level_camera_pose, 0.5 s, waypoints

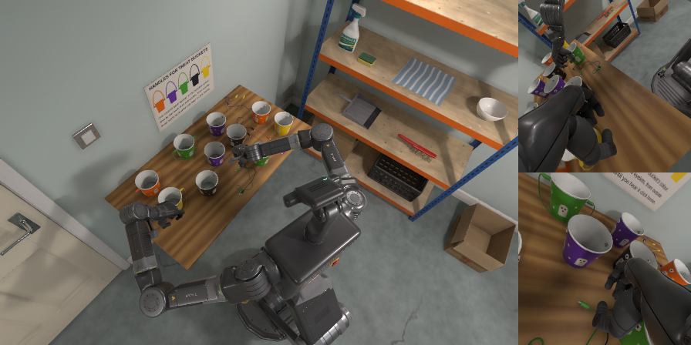R -24 1257 827, -4 100 -2, -49 0 87, 12, tips 18 28 106, 18 66 108, 6 44 74, -10 40 66, -22 39 59. L -281 1181 460, 4 100 -4, -78 0 -63, 12, tips 17 -28 107, 18 -66 107, 6 -43 74, -10 -40 66, -21 -38 59. Base. Camera 2143, 6 85 52, 100 -7 0
R494814457496600498451500587012t500500500i500500500m500500500r500500500l500500500 L430795365504600496422500437012t500500500i500500500m500500500r500500500l500500500 B500500500

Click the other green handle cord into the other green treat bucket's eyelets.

R494836457496600498451500587012m499499500r500500499l500499500 Lr500500499
